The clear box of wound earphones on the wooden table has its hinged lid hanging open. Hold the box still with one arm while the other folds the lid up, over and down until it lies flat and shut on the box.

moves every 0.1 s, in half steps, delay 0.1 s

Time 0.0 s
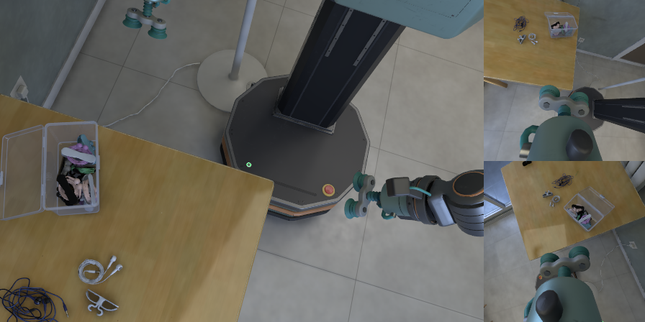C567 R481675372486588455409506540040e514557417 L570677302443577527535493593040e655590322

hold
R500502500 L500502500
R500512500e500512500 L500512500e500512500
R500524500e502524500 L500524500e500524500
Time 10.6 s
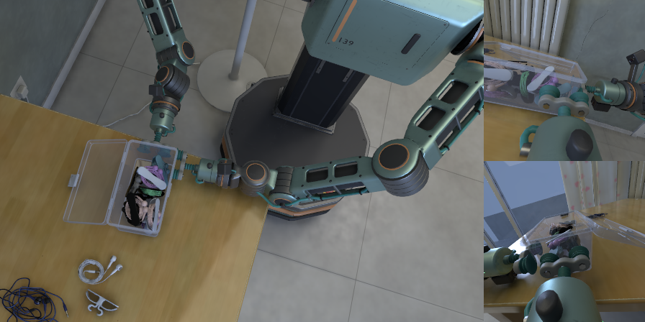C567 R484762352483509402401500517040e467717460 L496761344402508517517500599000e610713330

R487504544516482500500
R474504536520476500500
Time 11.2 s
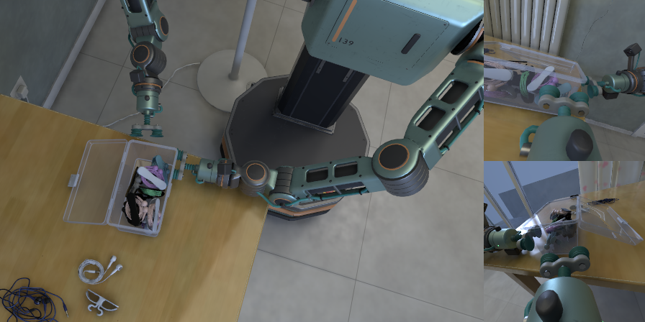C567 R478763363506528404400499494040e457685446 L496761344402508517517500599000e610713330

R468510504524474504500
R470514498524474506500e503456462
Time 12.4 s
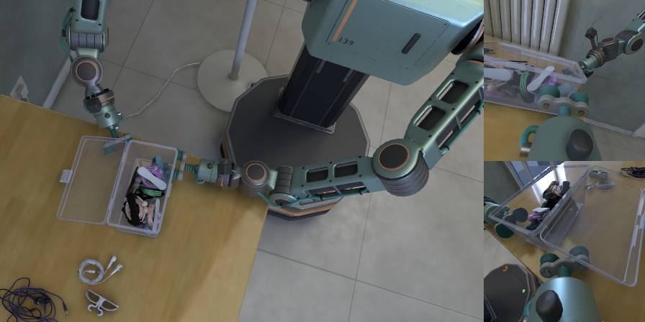C567 R464766354539556427412500453040e458668425 L496761344402508517517500599000e610713330

R460444499488470490500
R472442498486468488500
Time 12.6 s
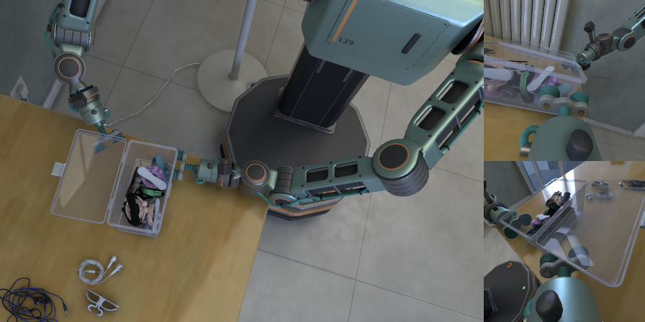C567 R458759354549551429418500443040e457669427 L496761344402508517517500599000e610713330

R484440498486468486500
R496442500486468484500
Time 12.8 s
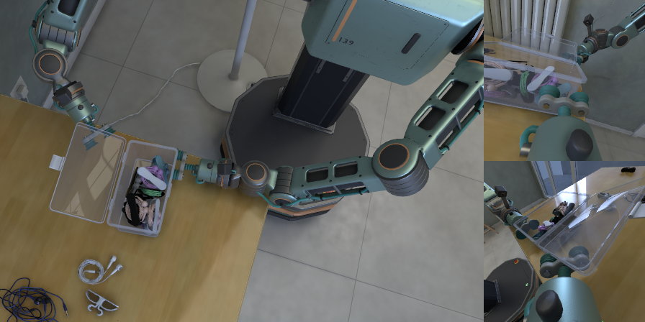C567 R454753353559545433425500433040e457672430 L496761344402508517517500599000e610713330

R508448500486468484500
R518458500488470484500
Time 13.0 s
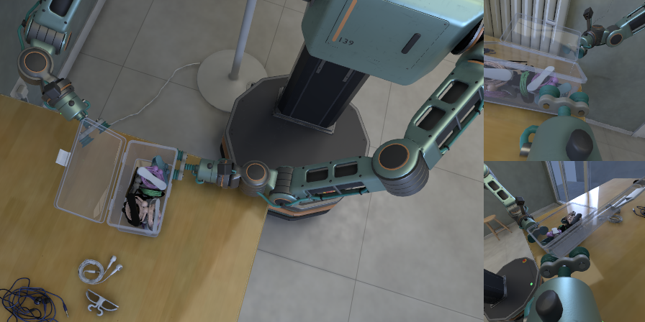C567 R453747353567540438432500427040e456677432 L496761344402508517517500599000e610713330

R522466498490470484500
R524474498490472484500
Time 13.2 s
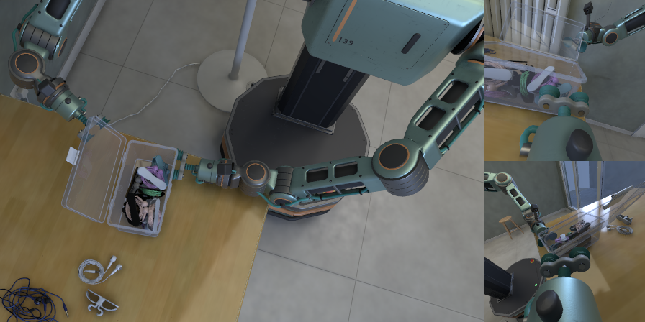C567 R455741353578531446443500418040e456682433 L496761344402508517517500599000e610713330

R522478498492474484500
R522482498492474484460
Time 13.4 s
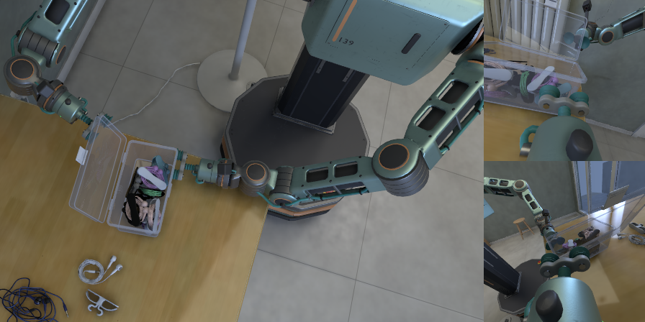C567 R458739353585524454453500412040e456687433 L496761344402508517517500599000e610713330

R524486496492472484500
R524488494494472482500
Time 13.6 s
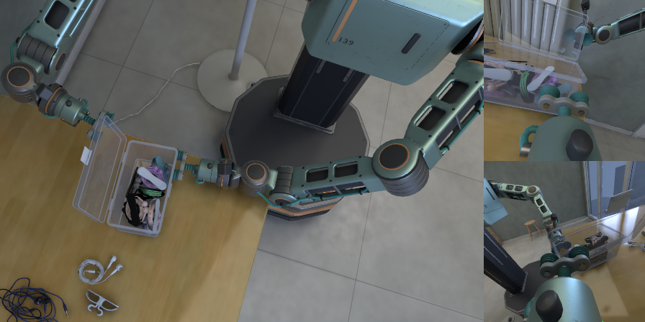C567 R460737353591518462462501408040e456691432 L496761344402508517517500599000e610713330

R524492494494474484500
R520496496496480488500
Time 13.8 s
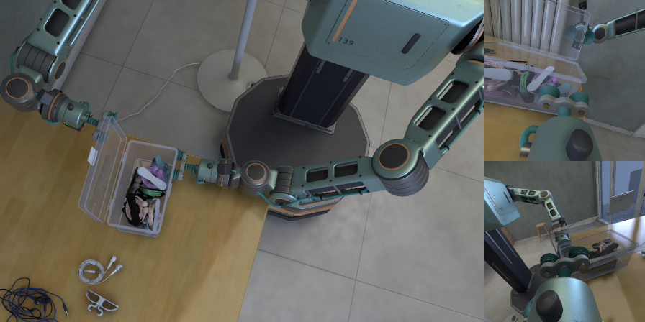C567 R463736352595511472472501404000e456694429 L496761344402508517517500599000e610713330

R514496496498486492500
hold
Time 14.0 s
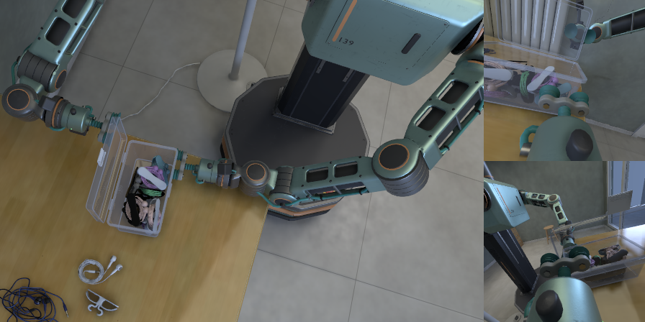C567 R465735352598506480480500402000e456696426 L496761344402508517517500599000e610713330

hold
R506500498502500512500
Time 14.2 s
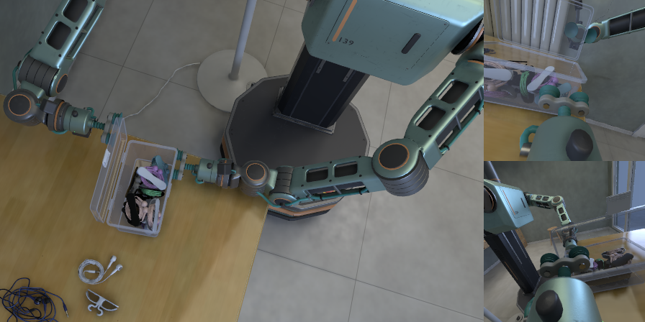C567 R466735352598504482482500402000e457697425 L496761344402508517517500599000e610713330

R512498496504500524500
R516498496504500530500
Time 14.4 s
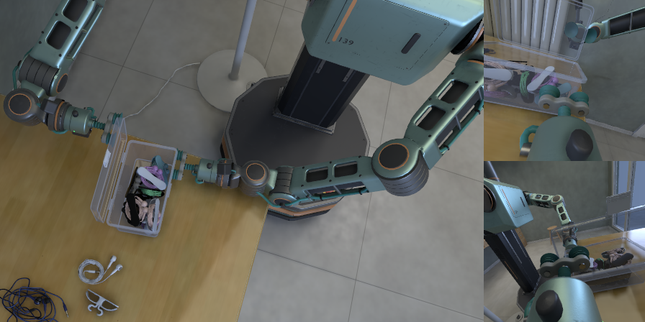C567 R466735351598507482482500402000e456695425 L496761344402508517517500599000e610713330

R516500494504500530500
R516500494504500528500
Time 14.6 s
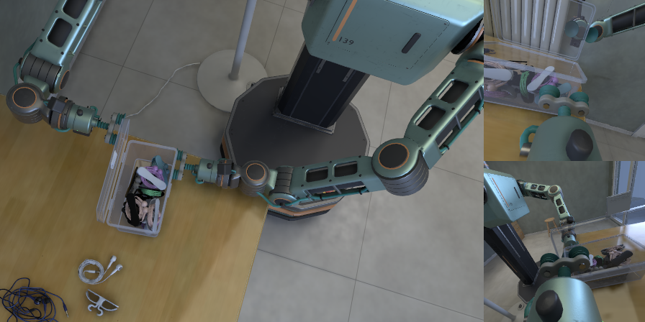C567 R468735351597518482482499402000e456690424 L496761344402508517517500599000e610714330

R516502494506500528500
R518502494506498530500
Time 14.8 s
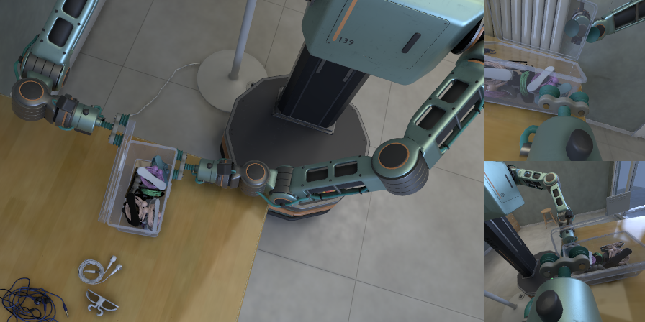C567 R470735351594529482482499402000e456683421 L496761344402508516517500599000e610713330

R520502494508498532500e535388422
R522502494508498534500
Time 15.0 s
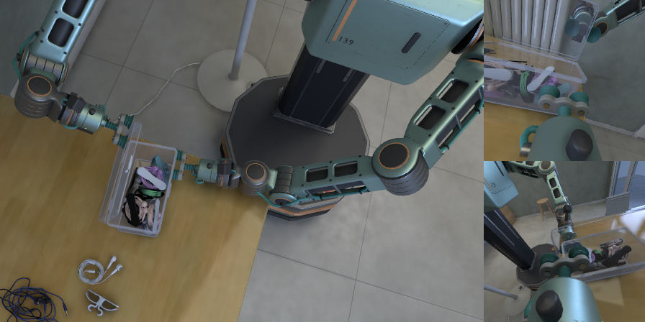C567 R472735351590539483482498402000e458674414 L495761344402508516516500599000e610713330

R520502496508500536500
R520502496508498536500
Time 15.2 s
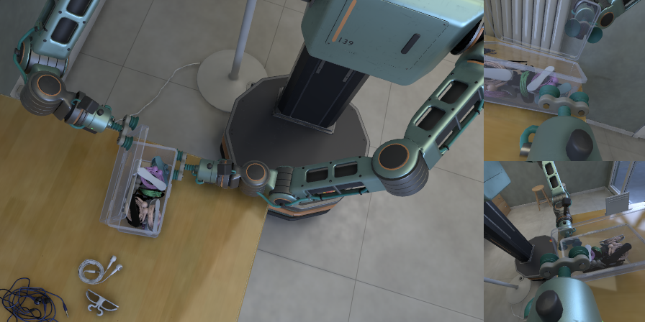C567 R474735350585551484482498402000e464660404 L496761344402508516516500599000e610714330

R518504496508498536500
R518504496509500538500
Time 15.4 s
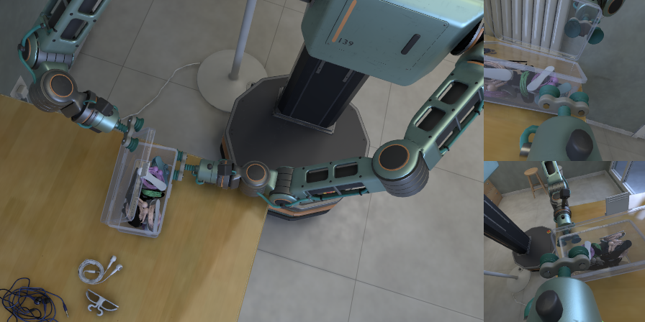C567 R476736350579559484482498402000e472649394 L496761344402508516516500599000e610714330

R518506496509500538500 L500500502
R518508496509498538500
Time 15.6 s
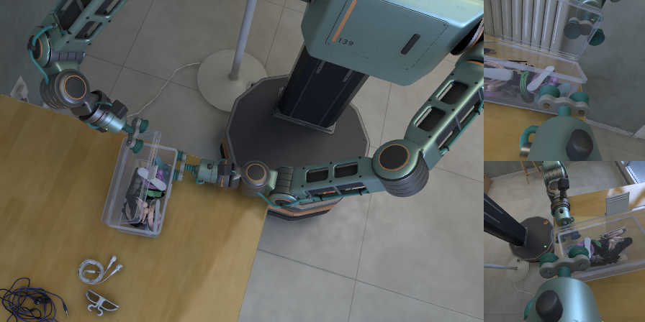C567 R478737349567573486482498402000e481642386 L496761344402508516516499599000e610714330

R518508496509498538500
R516508496506500536500
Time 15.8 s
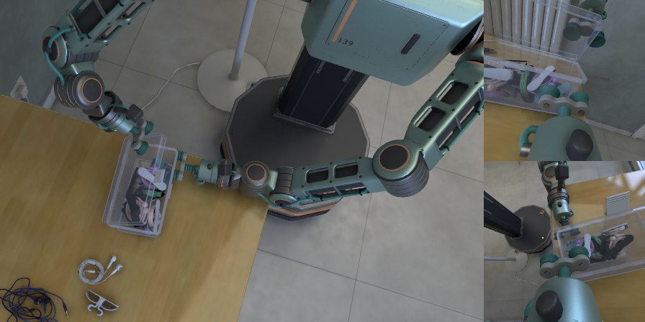C567 R481738349556582488482498402000e491636379 L496761344402508516516499599000e610714330

R514510496506500536500 L498500502
R514512496509500538500
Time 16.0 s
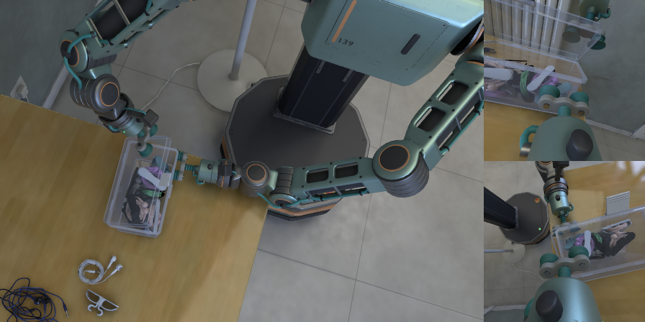C567 R482740349545589490483498402000e501633373 L496761344402508517517499599000e610714330

R514512496509500538500
R514512496506500536500
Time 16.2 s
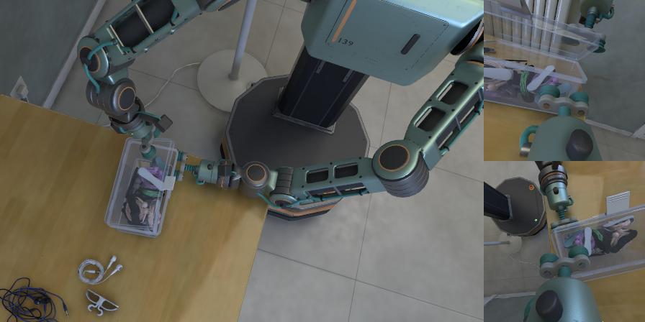C567 R483741349535593492483498401000e511631367 L496761343402508517517499599000e610714330

R510512496506500532500
R508512498506500528500
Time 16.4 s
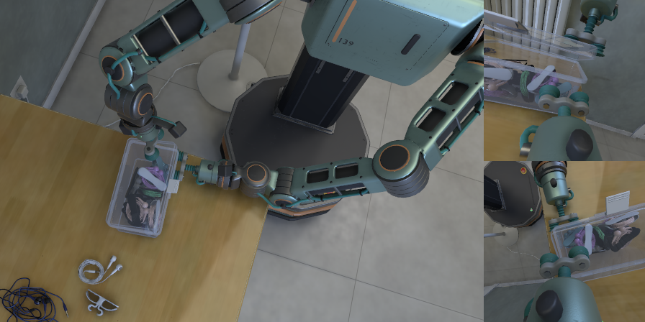C567 R485743348518598494483498401000e521631363 L496761343402508517516499599000e610714330

R506506498504500518500
hold
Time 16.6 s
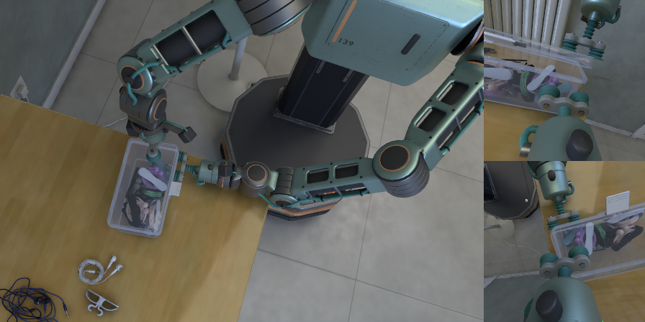C567 R486745349507600496484498401000e529632360 L496761343402508517516499599000e611714330

hold
hold
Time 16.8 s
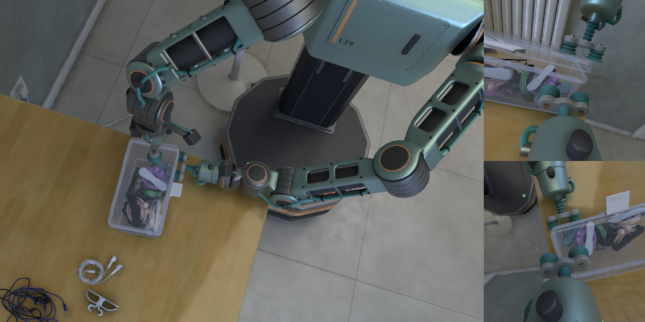C567 R486745348504600497484498401000e531633359 L496761343402508516516499599000e611714330

R502500498502500502500e512506494
Re514508492
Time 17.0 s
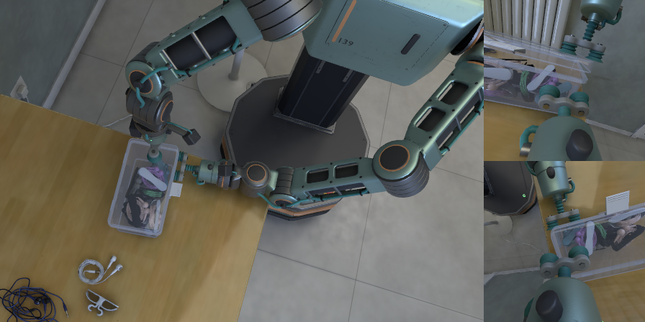C567 R486745348505600497484498401000e531633359 L496762343402508516516499599000e611714330

R502500496502500502500
hold
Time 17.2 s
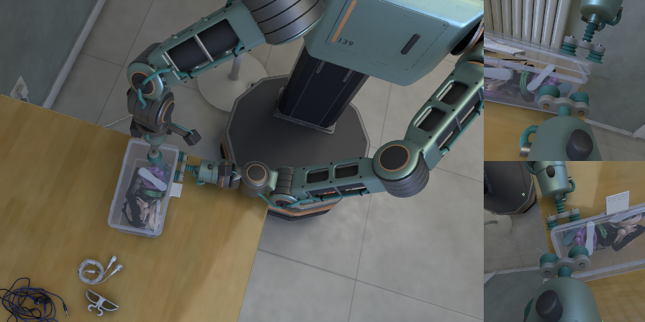C567 R486746348503600497484498401000e532634358 L496762343402508516516499599000e610714330

R502498498
hold
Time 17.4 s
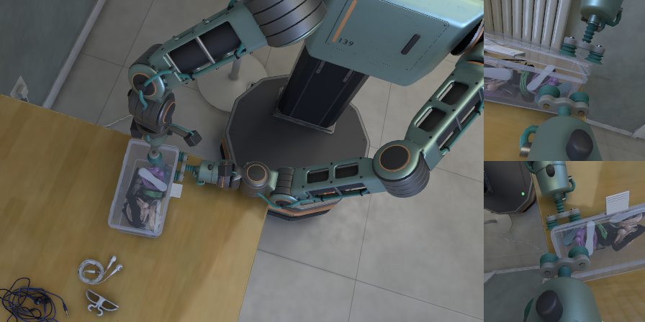C567 R486746348503600497484498401000e533634358 L496762343402508516516499599000e610714330

hold
R504500498502502506500
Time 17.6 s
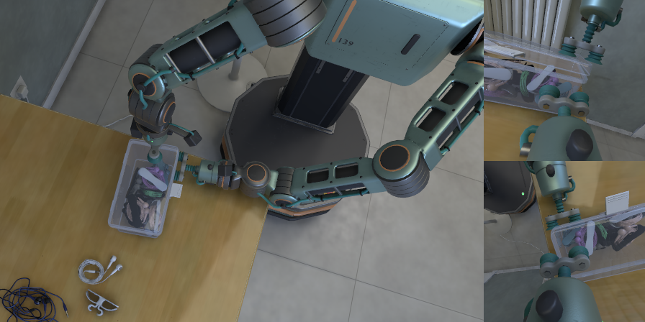C567 R486746348503600497484498401000e533634358 L496762343402508516516499599000e611714330

R504504498502500512500
R504506496502500512500
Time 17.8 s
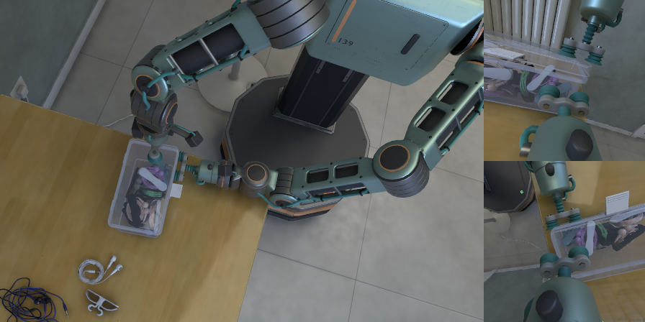C567 R486747349499600498484497401000e534634357 L496762343402508517517499599000e611714330

R504504496504500508500
R502502498504502506500
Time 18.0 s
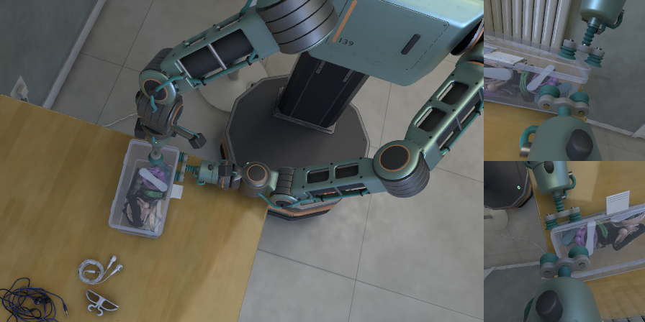C567 R487747348495600498485497401000e537635356 L496762343402508516516500599000e611714330

hold
hold
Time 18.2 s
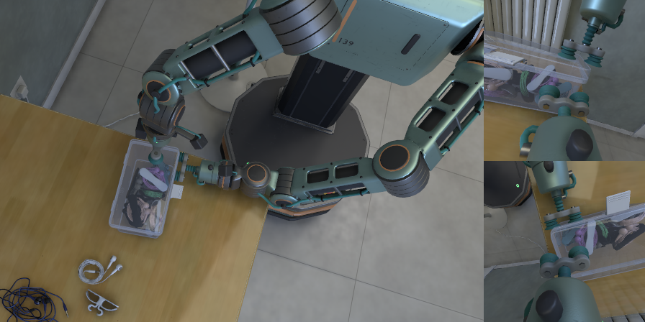C567 R487747348494600498485497401000e538635356 L496762343402508516516500599000e611714330

L496496506500502500530
hold
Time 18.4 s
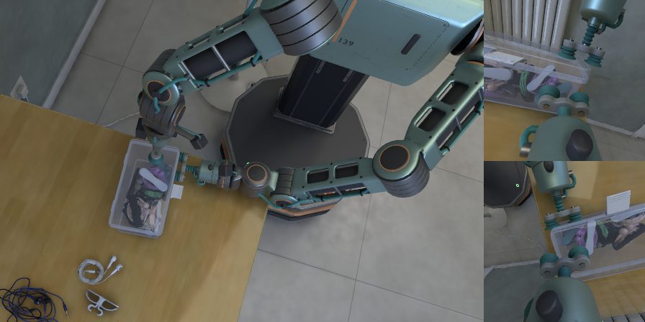C567 R487747348494600498485497401000e539636356 L496762343402508516516500599000e611714330

L496494504
R500500496 L498494504
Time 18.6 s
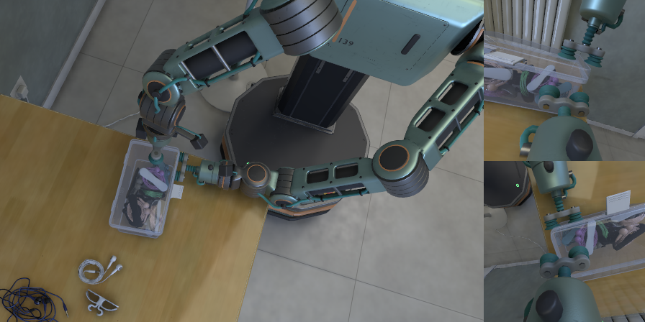C567 R487747348494600498485497401000e539636356 L496762344402508516516500599040e611714330

L500498500498502498500
L498500500
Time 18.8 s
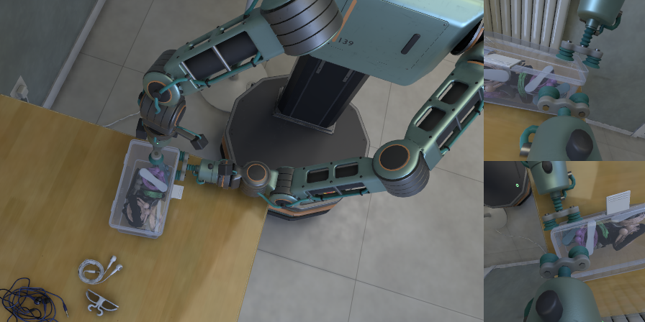C567 R487747348494600498485497401000e539636356 L496761344402508517517500599040e610714330

R498500500 L500498500500500498500
R482500504502498500500 L516492500500500496500
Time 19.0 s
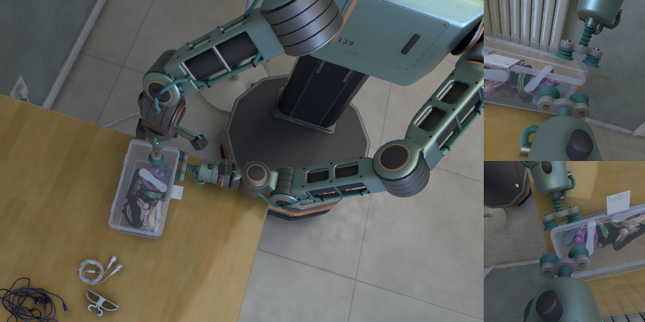C567 R487747348494600498484497401000e539636356 L496761344402509517518500598040e610713330

R464500508502494500500 L532486498498500490500
R442498513504492502500 L544476497498500482500
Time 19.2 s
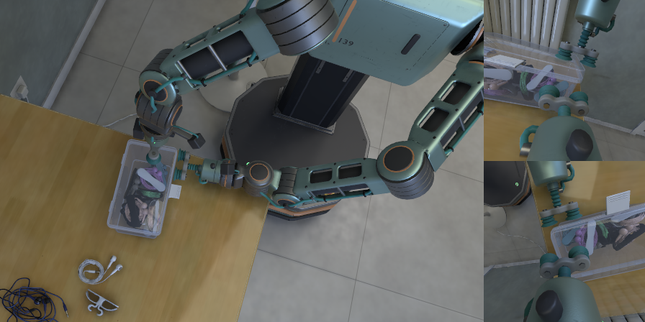C567 R484747349494600497486497401000e537636356 L499760344402511517517500598040e611711328

R424498517504488502500 L548468497496500474500
R410500521502486502500 L538464497494500468500
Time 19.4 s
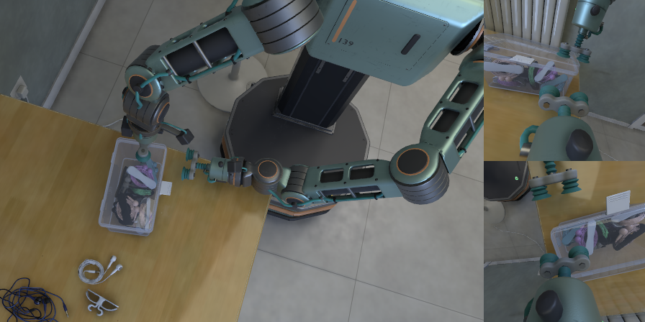C567 R477747350494600498491497400000e532636356 L504757343403519517517500599040e614704324

R400502525502484502500 L524464498494500464500
R398502525504484502500 L514466500494500464500
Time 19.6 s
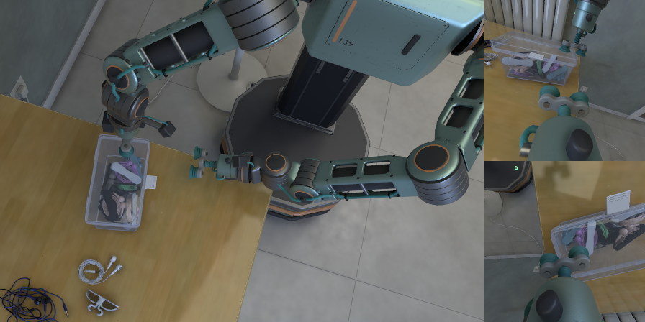C567 R467748352495600497497497400000e524637358 L508753343406531516517500599040e617692320

R400502523504484502500 L512466500496502464500
R414502521502486504500 L514464500496502464500
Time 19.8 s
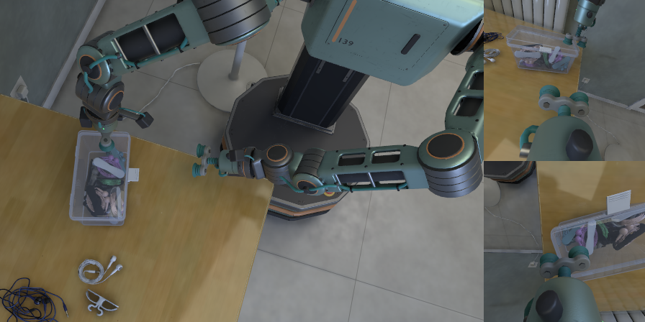C567 R456748355496600497504497400000e514639360 L509750343411543515517500599040e616681320

R430502517502488504500 L516464498494500464500
R450500511504492504500 L518464498494500464500
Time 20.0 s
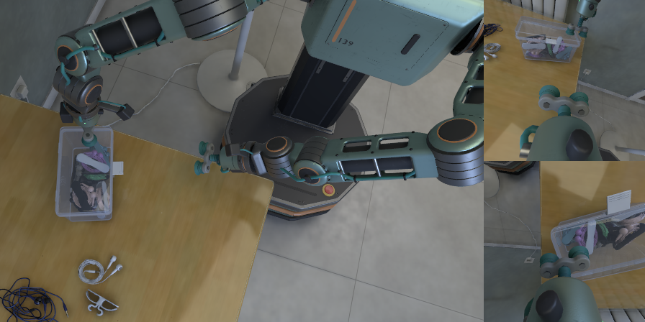C567 R447748357496600496509497400000e506642363 L511746342418555514517500599040e616671322

R466498508504496504500 L518464498494500464500
R482498504502498504500 L520464498494500464500
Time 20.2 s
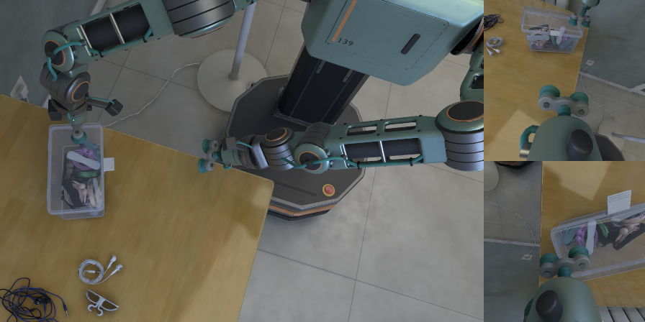C567 R442748358496600496512497401000e502643364 L513742342426566513517500599040e615662325

R494500500 L520464498494500464500
L516468498496500468500
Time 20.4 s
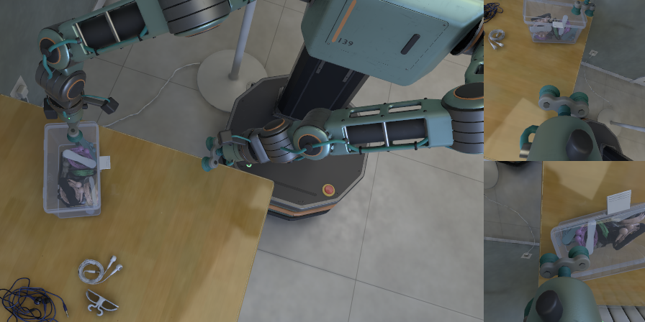C567 R441748359495600496513497401000e500644365 L515738342435575511517500599040e614654329

R502502500 L512474498496500474500
L510482498496500482500
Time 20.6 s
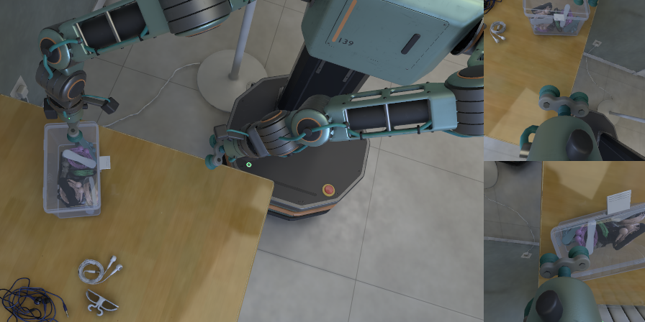C567 R441748359495600496513497401000e500644365 L517734341444582510517500599040e612648334

L506490498498500488500
R500504500 L502494498500500492500
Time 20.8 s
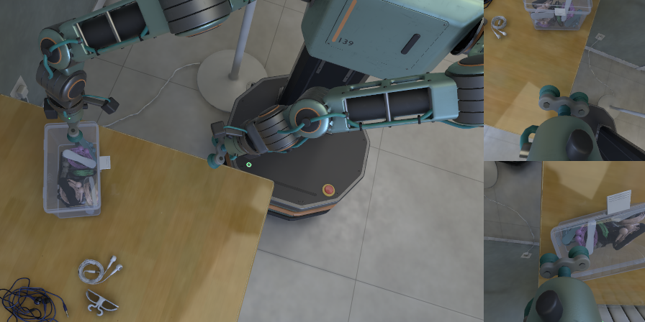C567 R441748359495600496513497401000e500644365 L518733341449585508517501599040e611645336

L500498500
hold
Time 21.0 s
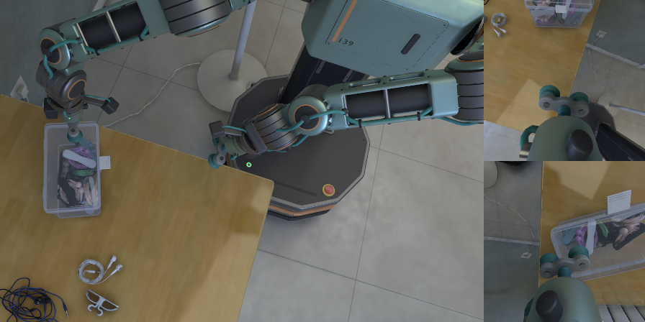C567 R441748359495600496513497401000e500644365 L518732341451587508517500599040e610645337

hold
R500502500504500502530
hold
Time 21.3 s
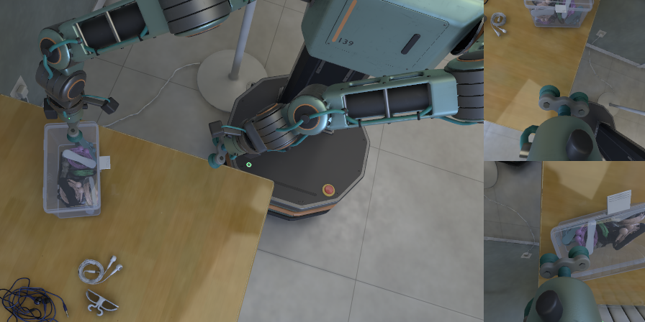C567 R441748359495600496513497401000e500644365 L518732341451587508517500599040e610645338

hold
hold
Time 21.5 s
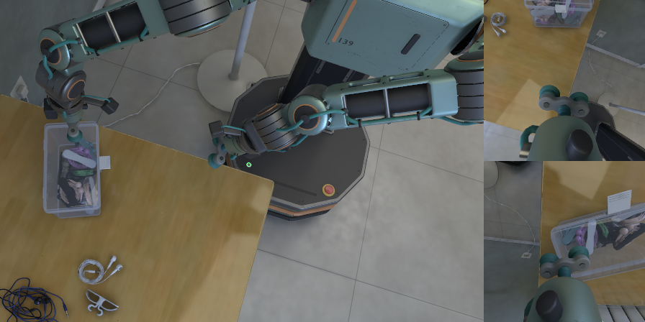C567 R441748359495600496513497401000e500644365 L518732341451587508517500599040e610645338

hold
hold
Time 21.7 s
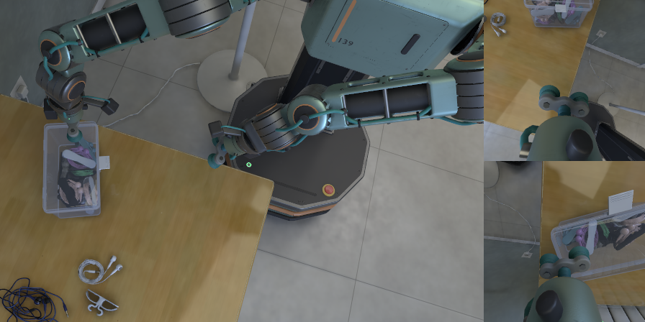C567 R440748359494600497513498401040e500644364 L518732341451587508517500599040e610645338

R502498500
R506480502498500502500
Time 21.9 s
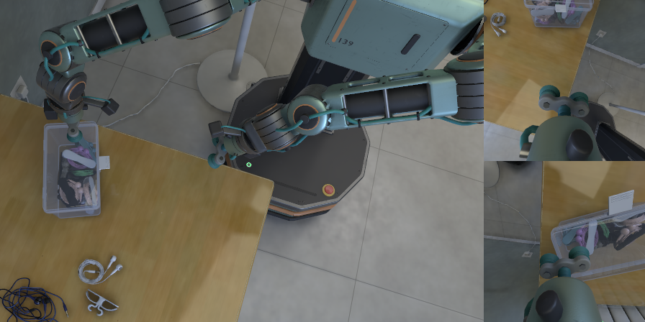C567 R441748359494600497513498401040e501644364 L518732341451587508517500599040e610645338

R510460506496500506500
R516440510492500510500
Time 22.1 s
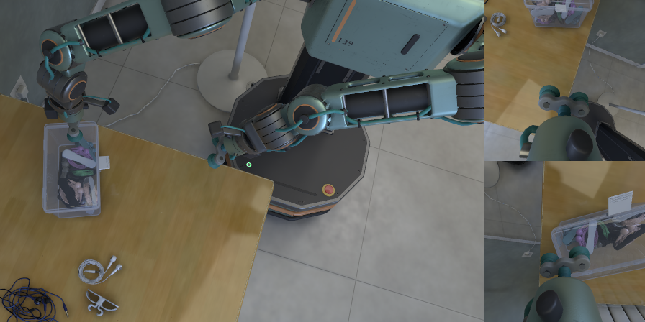C567 R441746359494600497513498401040e502643364 L518732341451587508517500599040e610645338

R522428516490500514500
R526426520488500518500
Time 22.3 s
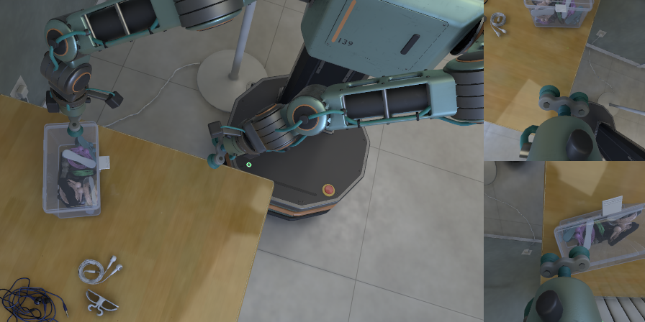C567 R442742360491599495513496401040e506638365 L518732341451587508517500599040e610645338

R528432520486500522500
R526444518486500520500
